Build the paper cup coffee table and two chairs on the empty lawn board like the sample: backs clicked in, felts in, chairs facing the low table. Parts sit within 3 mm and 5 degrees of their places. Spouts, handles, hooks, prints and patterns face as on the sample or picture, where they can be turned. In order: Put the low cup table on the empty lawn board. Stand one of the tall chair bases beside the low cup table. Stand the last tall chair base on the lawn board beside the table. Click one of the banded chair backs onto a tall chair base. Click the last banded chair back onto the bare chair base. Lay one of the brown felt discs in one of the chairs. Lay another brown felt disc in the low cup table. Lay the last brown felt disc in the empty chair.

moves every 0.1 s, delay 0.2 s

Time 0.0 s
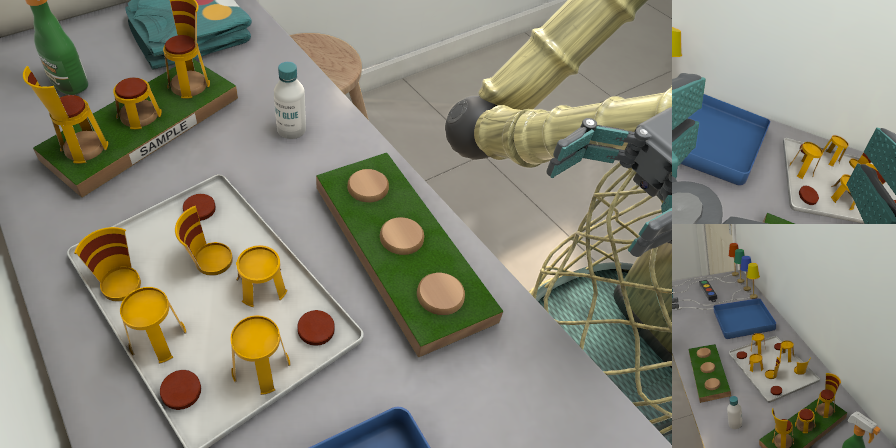C550 R566624361415506448448493585112e563695469

hold
B505500500
B518500500
B532500500
B539500500
B536500500
B524500500
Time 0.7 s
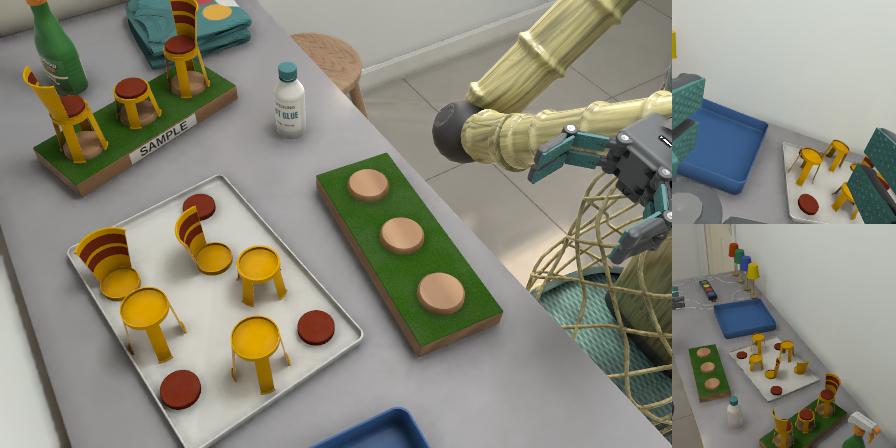C550 R557624357415506448448493585112e556695466

hold
hold
hold
hold
hold
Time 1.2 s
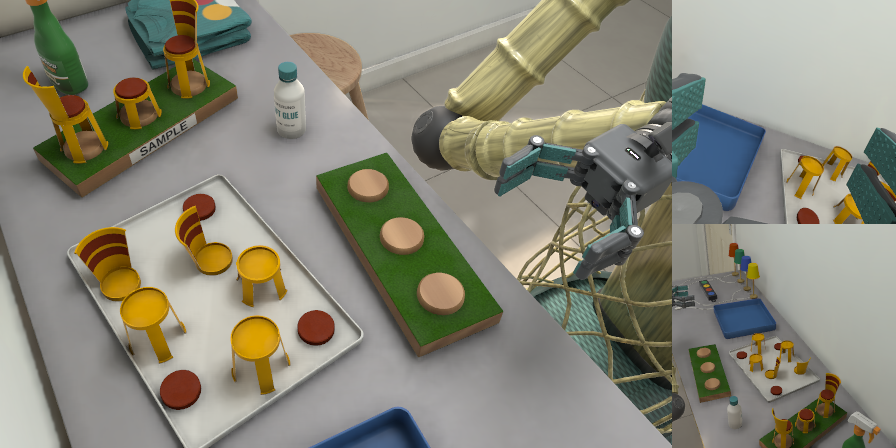C550 R550623353415506448448493585112e546695461

hold
hold
hold
hold
hold
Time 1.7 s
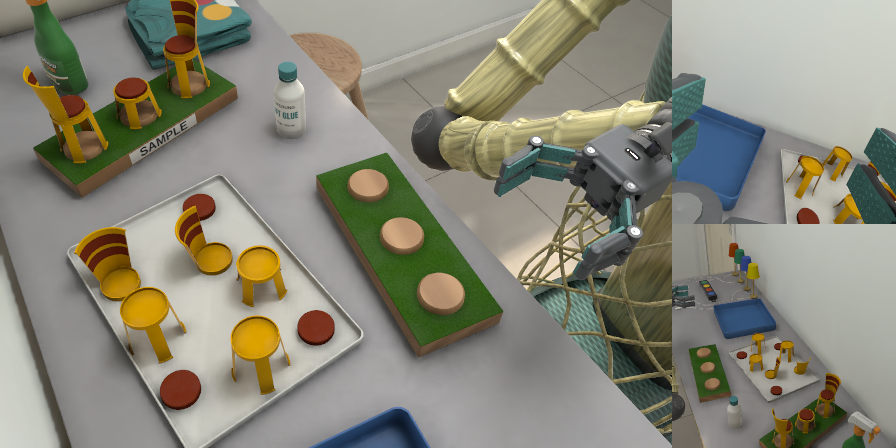C550 R549624353415506448448493585112e546695461

R501499499
R502499498500499500500
R503499496500498501500
R504499494500497501500e493494500
R505499493501497501500e490491499
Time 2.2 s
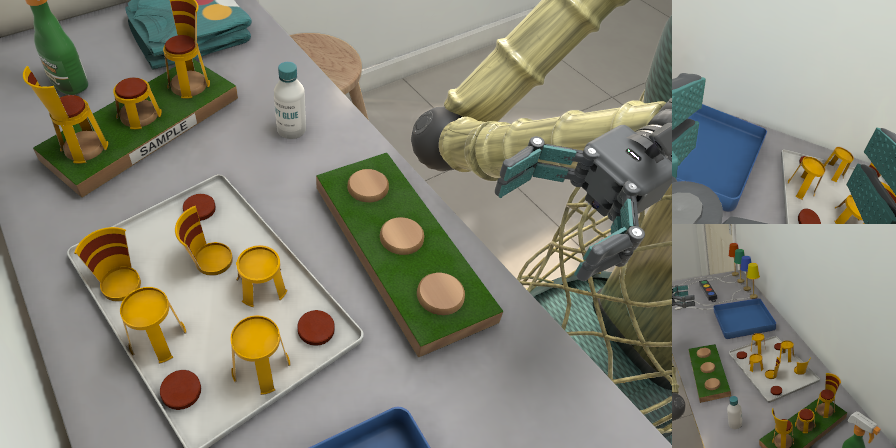C550 R550623353415506447447493584112e546695461

R506499492501496502500e490491499
R508498490501495502500e490491499
R509498489501495502500e489489498
R510498487501494502500e487487498
R511500486501493502500e486486498
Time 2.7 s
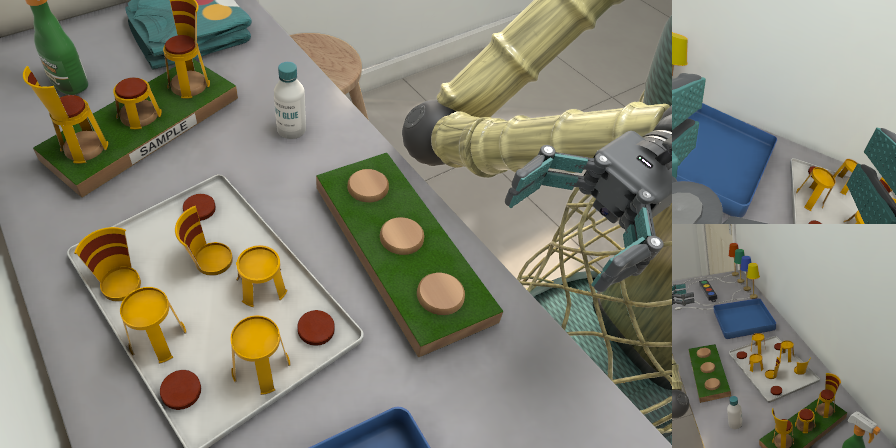C550 R553623348419504441441490580112e542691461

R512500486502492502500e485484498
R512501486502492503500e484482499
R513502485502492503500e482480499
R514503484503491503500e482478498
R514505484504491502500e481476498
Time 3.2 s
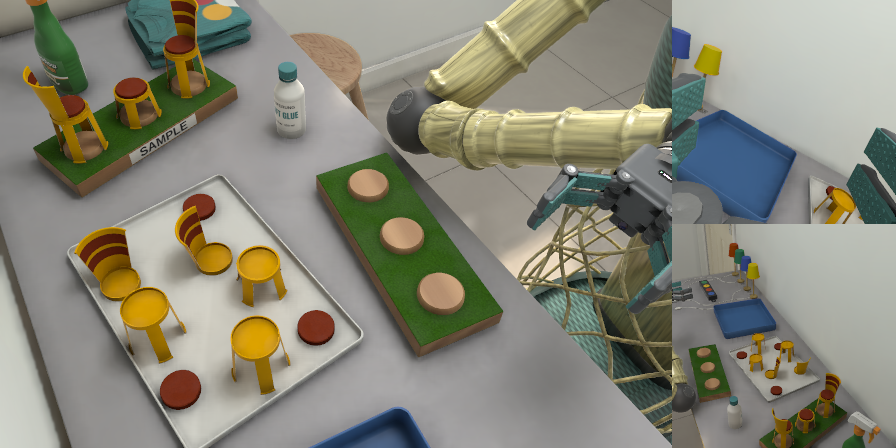C550 R559623341427502431432485572112e534683459

R513506485504491502500e481474499
R513507486504491502500e480473500
R513510487505490502500e480471500
R513512487506490502500e480470500
R511513488506491502500e481468500
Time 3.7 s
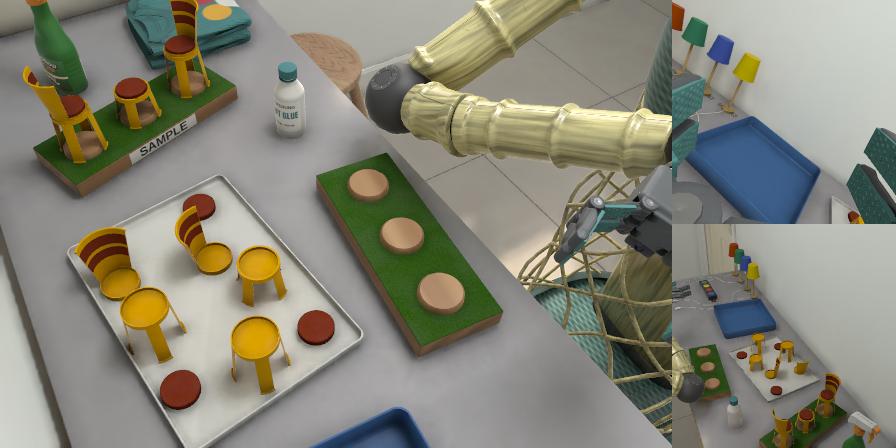C550 R567626332439504421422477558112e524670458

R509515490507491502500e481465501
R508517492508491501500e481464502
R506518493508492501500e482463501
R503520494508493501500e483461501
R500521496509493500500e484459503
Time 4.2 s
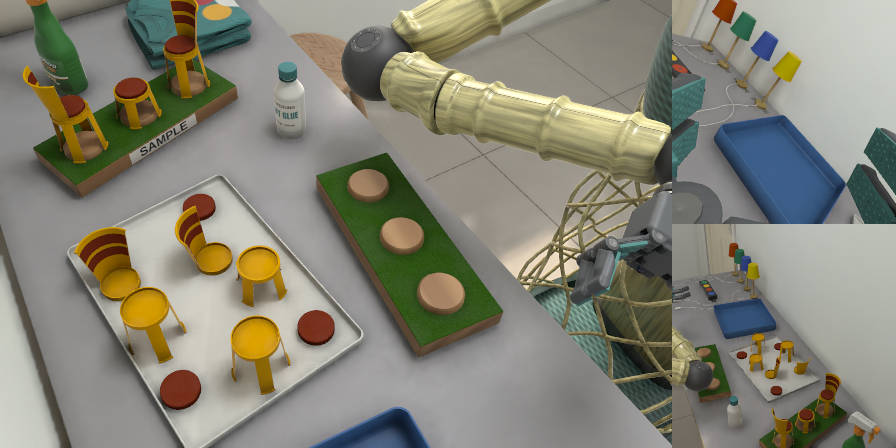C550 R572634327451511413416469543112e514652458

R497522499509494499500e485458504
R494522501510495499500e486457504
R491522503510496499500e487456505
R488522505510497499500e489455505
R485522507510498499500e490457507
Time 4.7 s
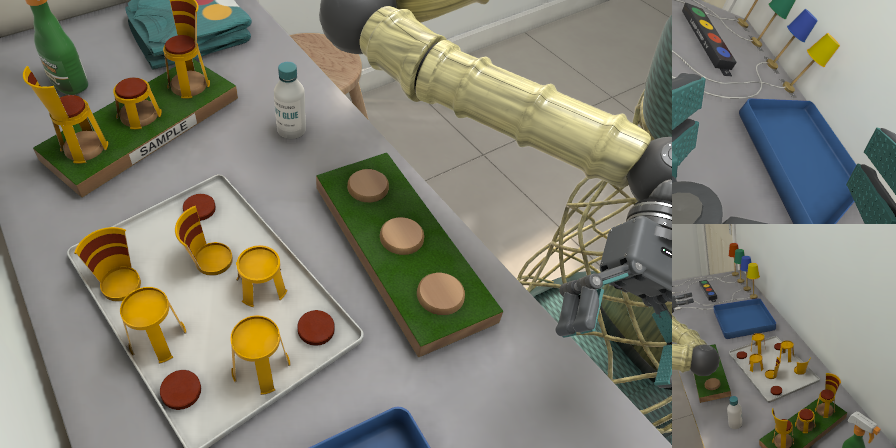C550 R570647326462526411411462527112e506631459

R482520509510499499500e492457507
R479519510510500498500e493453507
R477518512510501497500e494453509
R474516514510502497500
R472514516510503498500e498455509
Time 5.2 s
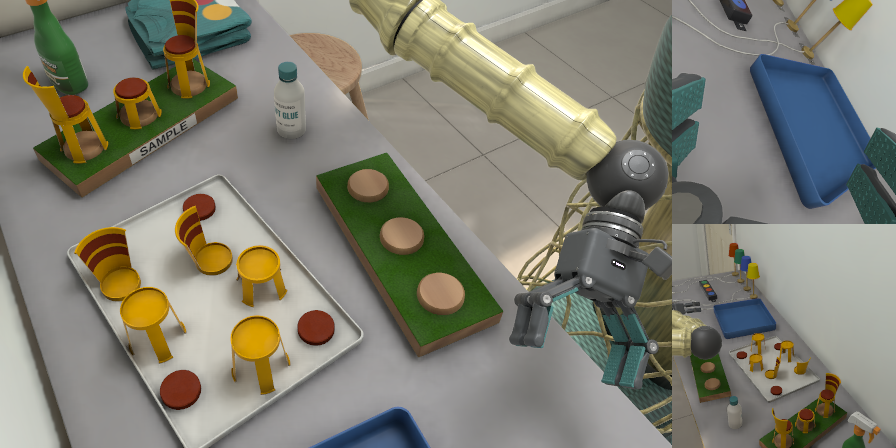C550 R561658330465542416410460518112e501608463

R470512518509504497500e501449506
R469509518508505497500e501452510
R468508520508505497500e503457511
R467505521508506497500e505457509
R467503522507507496500e506460511
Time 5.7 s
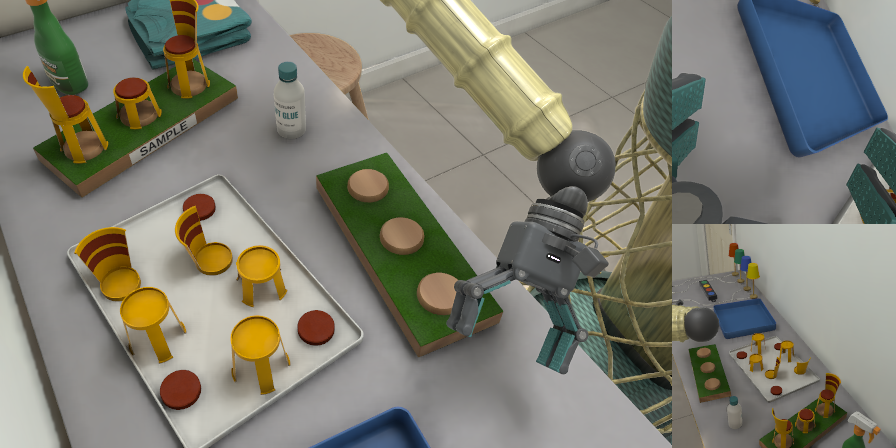C550 R545665340462556426409462518112e501585468

R466501522506509496500e507462510
R464501524505510495500e508463512
R462500526504512494500e508465514
R461499527503514493500e508468515
R461497528501515492500e510468514
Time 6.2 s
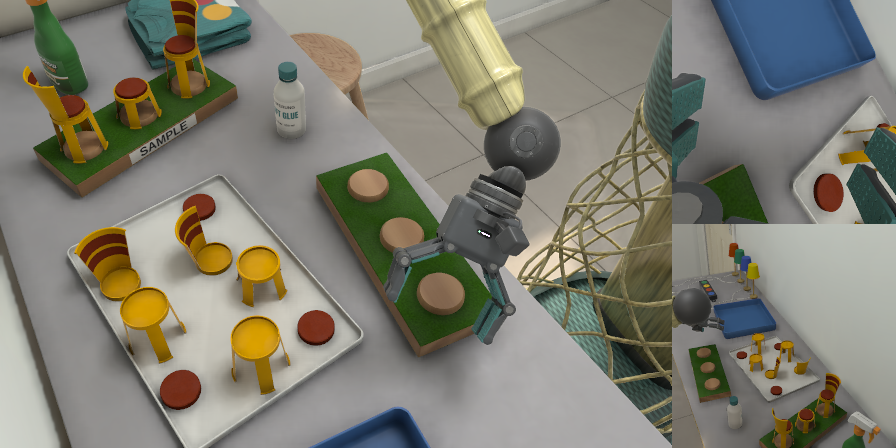C550 R525667352457566439410468529112e503564476

R463496529501515493500e510469516
R465494528500515493500e510472515
R467493527499515493500e510475515
R469492526499514494500e510476514
R472492525499513495500e510478513
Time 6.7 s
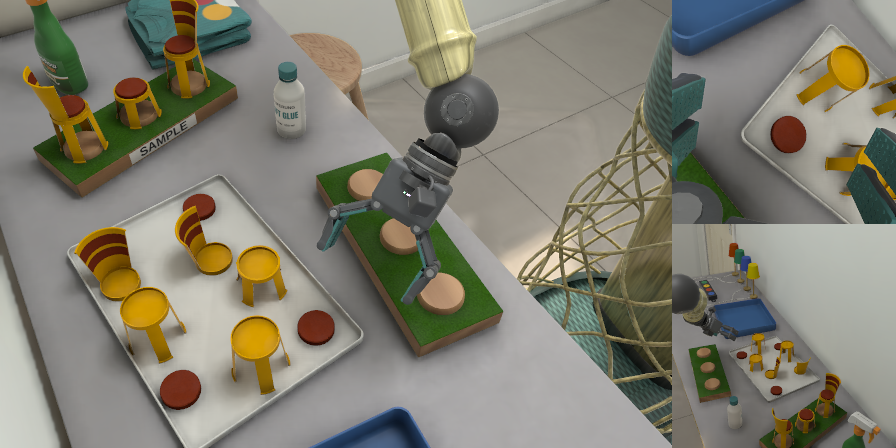C550 R507665366452573451416479550112e508549485

R475491523499513495500e510480512
R477492522498512495500e510482511
R479491520498511496500e509483510
R481491518498510497500e508486509
R484492516498509497500e507488508
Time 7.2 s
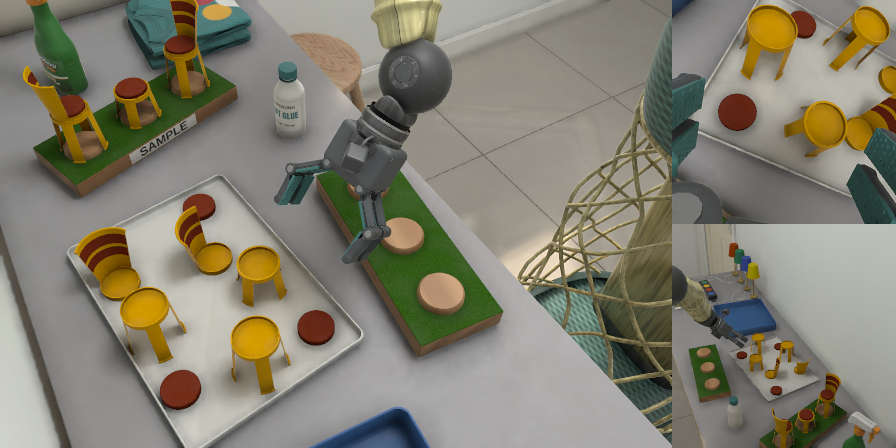C550 R491660381449576460431491571112e513538493

R486493515498508497500e507489508
R488494513498507497500e506490506
R490494510498506498500e505492505
R492495508499505499500e504494504
R495497506499503499500e503496503
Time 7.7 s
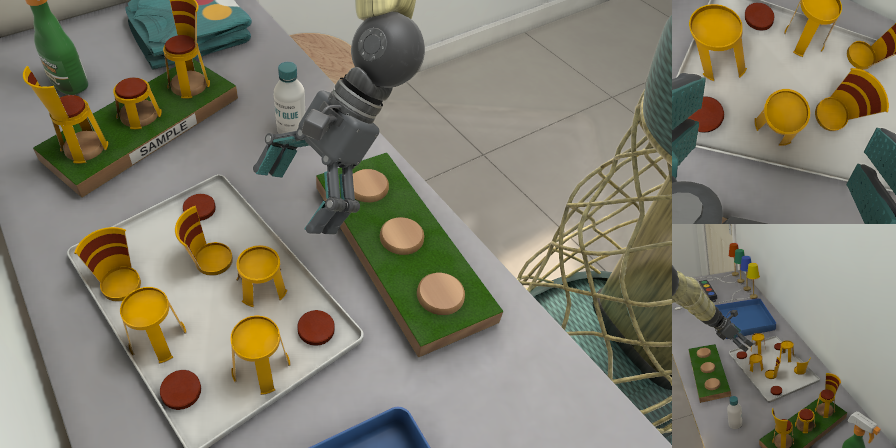C550 R483656389448578464441498581112e517531498

R497498503499502499500
R498498501
hold
R500500500
hold
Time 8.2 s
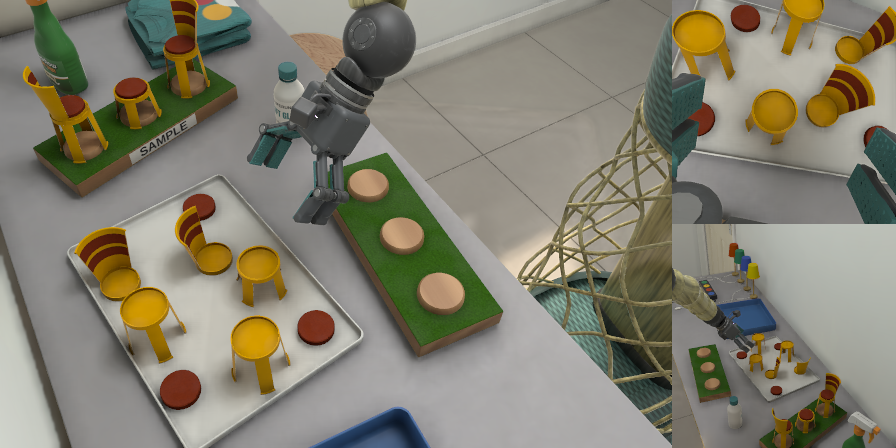C550 R480655392448578466446501584112e518529500

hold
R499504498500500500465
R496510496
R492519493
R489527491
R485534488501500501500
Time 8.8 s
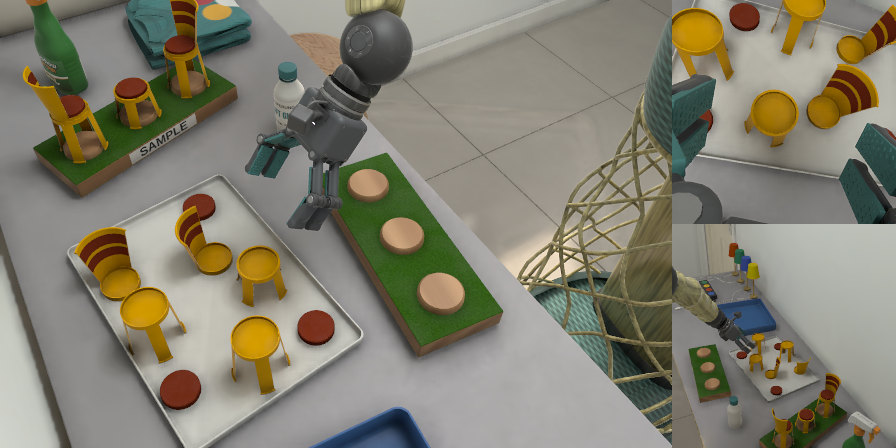C550 R479658391448578466446500584094e517531499

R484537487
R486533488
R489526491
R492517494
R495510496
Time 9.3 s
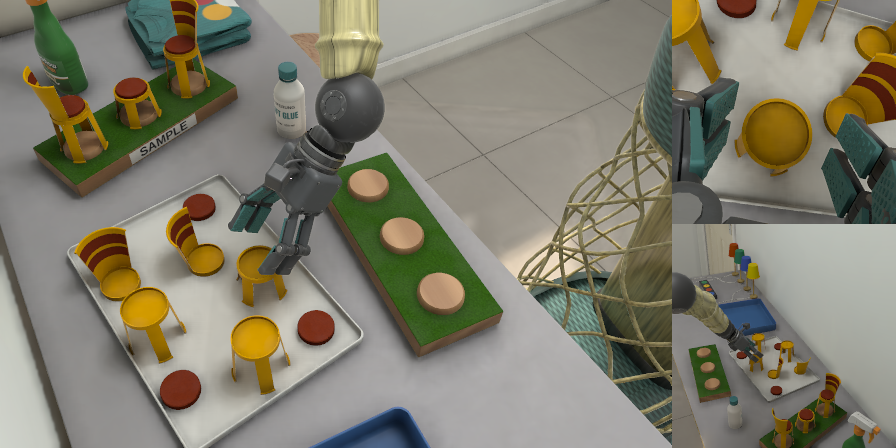C550 R471676385447578467446499584077e509545490

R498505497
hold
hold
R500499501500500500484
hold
